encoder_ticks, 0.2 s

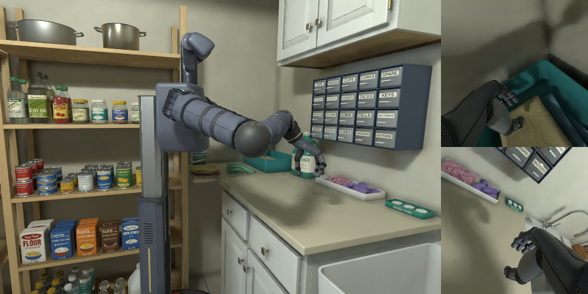R joints 69 43 -73 118 43 -84 67, 527 -128 1067, 0 0 -100, 100 7 0, 43, tips 15 18 124, 21 76 125, 4 76 125, -13 76 122, -28 78 109. L joints 67 68 -82 33 60 -65 93, 428 825 983, 12 3 -99, 40 -92 2, 31, tips 15 -24 124, 21 -70 126, 4 -70 125, -13 -70 122, -28 -72 109. Torso joints 806. Base. Camera 288 -1078 1286, -9 99 -13, 100 10 1
2829,2536,1216,3390,2538,1088,2810,43,15,18,124,21,76,125,4,76,125,-13,76,122,-28,78,109,2809,2822,1110,2427,2728,1308,3104,31,15,-24,124,21,-70,126,4,-70,125,-13,-70,122,-28,-72,109,806,0,0,2048

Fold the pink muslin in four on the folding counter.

2829,2536,1216,3390,2538,1088,2810,43,15,18,124,21,76,125,4,76,125,-13,76,122,-28,78,109,2843,2855,1112,2495,2695,1259,3112,31,15,-24,124,21,-70,126,4,-71,125,-13,-70,122,-28,-72,109,806,0,0,2048
